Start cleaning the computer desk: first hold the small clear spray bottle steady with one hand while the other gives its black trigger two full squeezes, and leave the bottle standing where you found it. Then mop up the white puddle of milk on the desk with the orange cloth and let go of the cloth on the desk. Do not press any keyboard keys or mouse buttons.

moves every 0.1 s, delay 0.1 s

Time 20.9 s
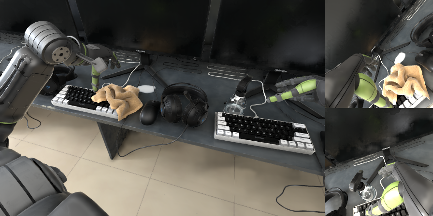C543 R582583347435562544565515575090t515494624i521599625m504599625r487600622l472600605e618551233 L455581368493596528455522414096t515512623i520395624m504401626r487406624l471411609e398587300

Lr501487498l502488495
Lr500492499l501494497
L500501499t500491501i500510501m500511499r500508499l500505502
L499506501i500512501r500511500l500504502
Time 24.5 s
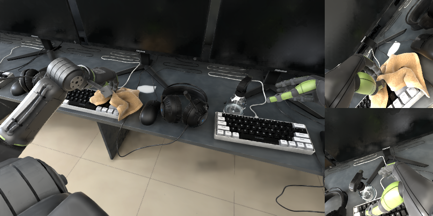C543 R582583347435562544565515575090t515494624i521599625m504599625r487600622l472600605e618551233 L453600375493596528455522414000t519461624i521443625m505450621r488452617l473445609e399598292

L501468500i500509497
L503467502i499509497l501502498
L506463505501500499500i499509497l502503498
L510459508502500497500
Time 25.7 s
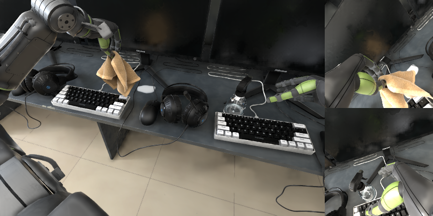C543 R582583347435562544565515575090t515494624i521599625m504599625r487600622l472600605e618551233 L460568381499595531456527415000t520462624i522444625m505451620r488452617l475449606e397570308

hold
hold
hold
L501499498
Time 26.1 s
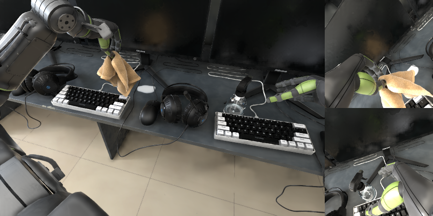C543 R582583347435562544565515575090t515494624i521599625m504599625r487600622l472600605e618551233 L460568381499595531456527415000t520462624i522444625m505451620r488452617l475449606e397570308

hold
hold
hold
hold
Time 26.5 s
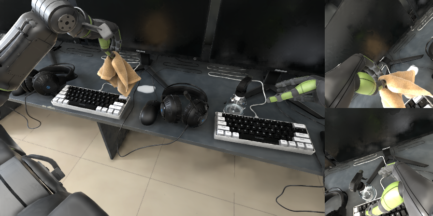C543 R582583347435562544565515575090t515494624i521599625m504599625r487600622l472600605e618551233 L460568381499595531456527415000t520462624i522444625m505451620r488452617l475449606e397570308

hold
hold
hold
hold
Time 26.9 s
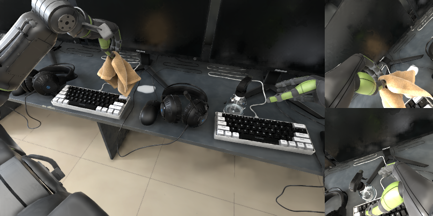C543 R582583347435562544565515575090t515494624i521599625m504599625r487600622l472600605e618551233 L460568381499595531456527415000t520462624i522444625m505451620r488452617l475449606e397570308

hold
hold
hold
hold
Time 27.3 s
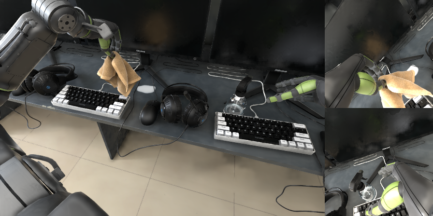C543 R582583347435562544565515575090t515494624i521599625m504599625r487600622l472600605e618551233 L460568381499595531456527415000t520462624i522444625m505451620r488452617l475449606e397570308

hold
hold
hold
hold
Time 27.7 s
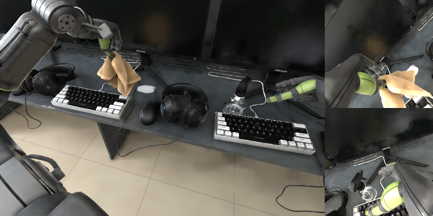C543 R582583347435562544565515575090t515494624i521599625m504599625r487600622l472600605e618551233 L460568381499595531456527415000t520462624i522444625m505451620r488452617l475449606e397570308

L504503504
L509508510500500499500
L515514518501500497500e497479501
L520521524501501496500
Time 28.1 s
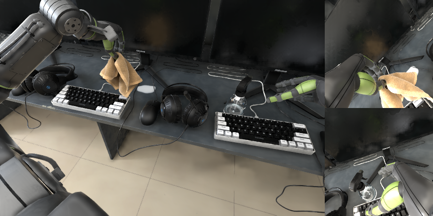C543 R582583347435562544565515575090t515494624i521599625m504599625r487600622l472600605e618551233 L463572386501595531456528415000t520462624i522444625m505451620r488452617l475449606e397565309

L521529524501501497500
L518534522502500497500
L512539515
L507541507501500498500
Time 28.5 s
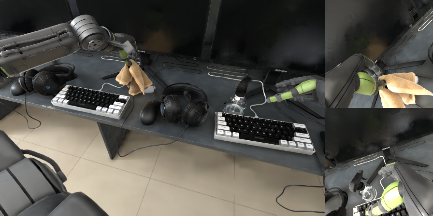C543 R582583347435562544565515575090t515494624i521599625m504599625r487600622l472600605e618551233 L471589396504594533457531415000t520462624i522444625m505451620r488452617l475449606e398548311

L503543502
L500542500
L500536499
L500528498
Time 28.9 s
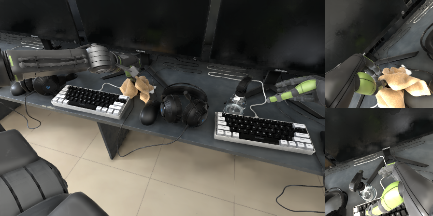C543 R582583347435562544565515575090t515494624i521599625m504599625r487600622l472600605e618551232 L472606397505594533457532416000t520462624i522444625m505451620r488452617l475449606e401547314

L500521498
L500516499
L502512504
L505507511
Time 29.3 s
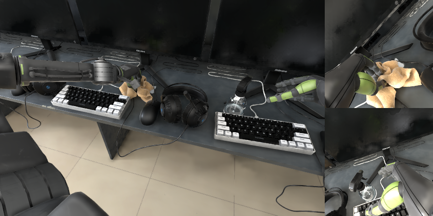C543 R582583347435562544565515575090t515494624i521599625m504599625r487600622l472600605e618551233 L473614399505594533456532416000t520462624i522444625m505451620r488452617l475449606e404546317

L508503516
L510500519
L510499520
L509499516
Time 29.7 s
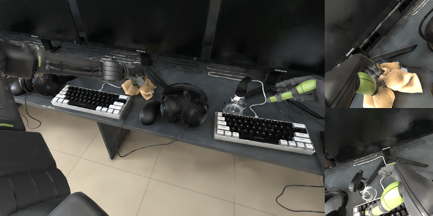C543 R582583347435562544565515575090t515494624i521599625m504599625r487600622l472600605e618551233 L476614406505594533456532416000t520462624i522444625m505451620r488452617l475449606e413541323

L505499502
L501498487
L497498478
L497498476
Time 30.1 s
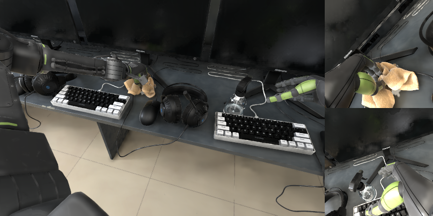C543 R582583347435562544565515575090t515494624i521599625m504599625r487600622l472600605e618551232 L477614402506594533457532416000t520462624i522444625m505451620r488452617l475449606e411542322

L499498477
L500499481
L503499496
L507499511
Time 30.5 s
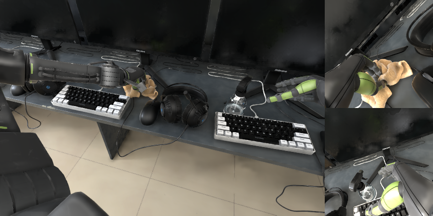C543 R582583347435562544565515575090t515494624i521599625m504599625r487600622l472600605e618551233 L477614397505594533457532416000t520462624i522444625m505451620r488452617l475449606e407545319

L510499519
L510499521
L510498519
L509498514
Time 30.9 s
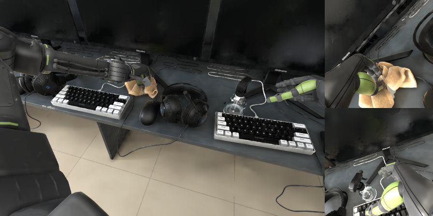C543 R582583347435562544565515575090t515494624i521599625m504599625r487600622l472600605e618551232 L482615406505594532456532416000t520462624i522444625m505451620r488452617l475449606e416540325

L504497500
L499498486
L497498477
L497498474
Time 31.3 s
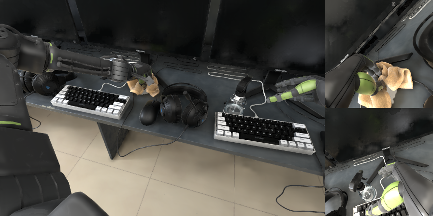C543 R581583347435562544565515575090t515494624i521599625m504599625r487600622l472600605e618551232 L482614401506594533456532416000t520462624i522444625m505451620r488452617l475449606e414541324

L498498475
L499499480
L503499494
L506499508
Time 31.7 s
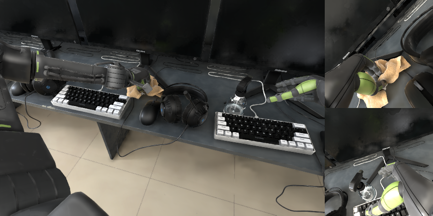C543 R582583347435562544565515575090t515494624i521599625m504599625r487600622l472600605e618551233 L482614396506594533456532416000t520462624i522444625m505451620r488452617l475449606e410543321

L509499518
L510498521
L510498520
L509498516
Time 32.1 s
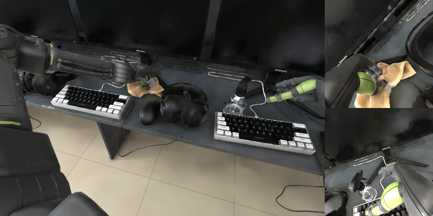C543 R582583347435562544565515575090t515494624i521599625m504599625r487600622l472600605e618551232 L486614404505594533456532416000t520462624i522444625m505451620r488452617l475449606e419540326

L505498503
L501498490e497498498
L499498480e494497496
L498498476
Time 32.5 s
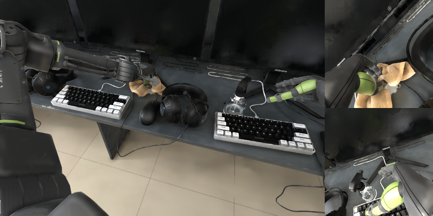C543 R581583347435562544565515575090t515494624i521599625m504599625r487600622l472600605e618551232 L487614401506594533456532416000t520462624i522444625m505451620r488452617l475449606e419539326

L497499475
L498499479
L502499492
L507499506
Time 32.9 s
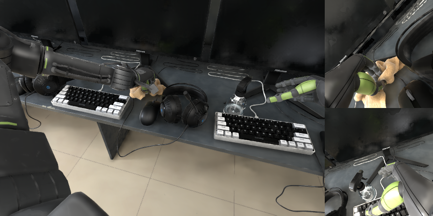C543 R582583347435562544565515575090t515494624i521599625m504599625r487600622l472600605e618551233 L487615395506594533456532416000t520462624i522444625m505451620r488452617l475449606e415540324

L510499516
L511498519
L509495518
L506490514
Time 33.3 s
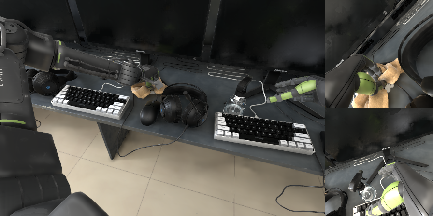C543 R581583347435562544565515575090t515494624i521599625m504599625r487600622l472600605e618551232 L491614403505594532456531416000t520462624i522444625m505451620r488452617l475449606e422538328

L502479507
L499466501
L497456499
L495451499
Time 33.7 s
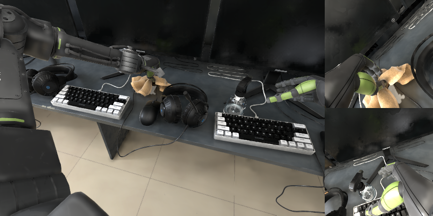C543 R581583347435562544565515575090t515494624i521599625m504599625r487600622l472600605e618551232 L490599404506594533457532416000t520462624i522444625m505451620r488452617l475449606e423530325

L491451500
L484455500
L472461501e490476479
L461469502
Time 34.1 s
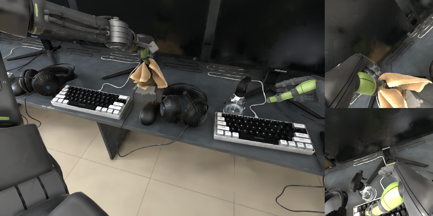C543 R581583347435562544565515575090t515494624i521599625m504599625r487600622l472600605e618551232 L482582405505594533457532416000t520462624i522444625m505451620r488452617l475449606e419517317

L454477503
L451480504
L453483503
L457485503
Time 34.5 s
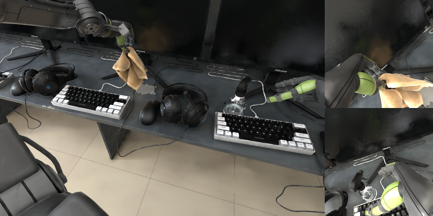C543 R582583347435562544565515575090t515494624i521599625m504599625r487600622l472600605e618551233 L462573407505594534457533416000t520462624i522444625m505451620r488452617l475449606e411514308

L469490501499501501500
L481493500
L492495499
hold
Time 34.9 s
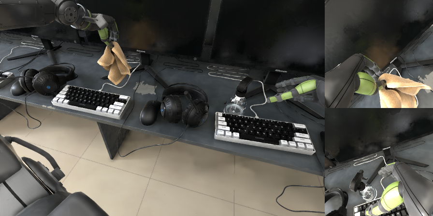C543 R582583347435562544565515575090t515494624i521599625m504599625r487600622l472600605e618551232 L452570408505594533457532416000t520462624i522444625m505451620r488452617l475449606e403522305

hold
hold
hold
hold
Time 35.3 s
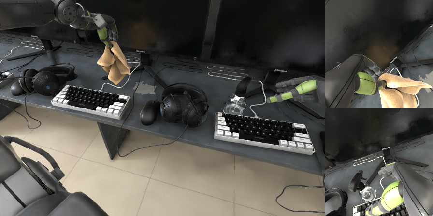C543 R582583347435562544565515575090t515494624i521599625m504599625r487600622l472600605e618551232 L452570408505594533457531416000t520462624i522444625m505451620r488452617l475449606e403522306

L499498499
hold
hold
hold
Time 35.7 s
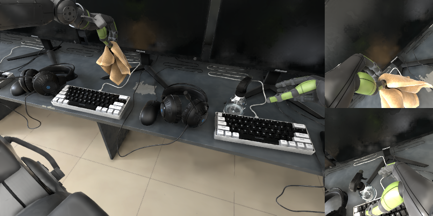C543 R582583347435562544565515575090t515494624i521599625m504599625r487600622l472600605e618551232 L451570408505594533457531416000t520462624i522444625m505451620r488452617l475449606e403522306

hold
hold
hold
hold
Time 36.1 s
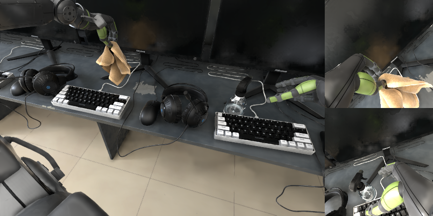C543 R582583347435562544565515575090t515494624i521599625m504599625r487600622l472600605e618551233 L451570408505594533457531416000t520462624i522444625m505451620r488452617l475449606e403522306

hold
hold
hold
hold
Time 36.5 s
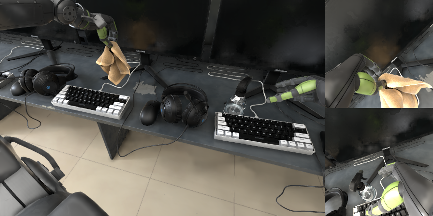C543 R582583347435562544565515575090t515494624i521599625m504599625r487600622l472600605e618551233 L451570408505594533457531416000t520462624i522444625m505451620r488452617l475449606e403522306

hold
hold
hold
hold
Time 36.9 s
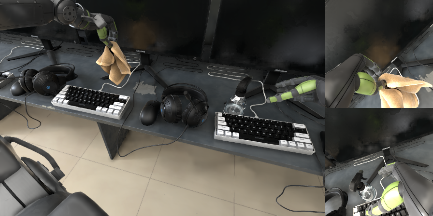C543 R582583347435562544565515575090t515494624i521599625m504599625r487600622l472600605e618551233 L451570408505594533457531416000t520462624i522444625m505451620r488452617l475449606e403522306

hold
hold
hold
hold
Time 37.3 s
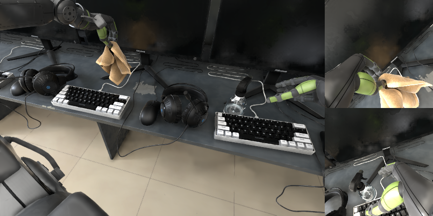C543 R582583347435562544565515575090t515494624i521599625m504599625r487600622l472600605e618551233 L451570408505594533457531416000t520462624i522444625m505451620r488452617l475449606e403522306

hold
hold
hold
hold
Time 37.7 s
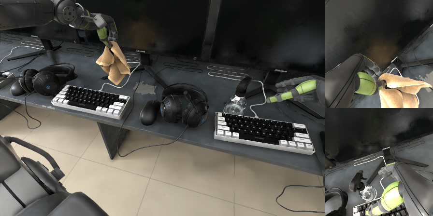C543 R582583347435562544565515575090t515494624i521599625m504599625r487600622l472600605e618551233 L451570408505594533457531416000t520462624i522444625m505451620r488452617l475449606e403522306

hold
hold
hold
hold
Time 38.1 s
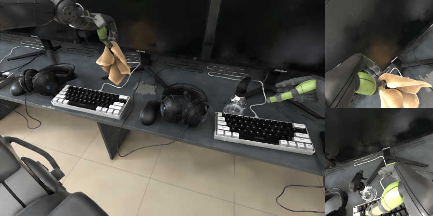C543 R582583347435562544565515575090t515494624i521599625m504599625r487600622l472600605e618551233 L451570408505594533457531416000t520462624i522444625m505451620r488452617l475449606e403522306

hold
L500505498
L500515498
L500529498
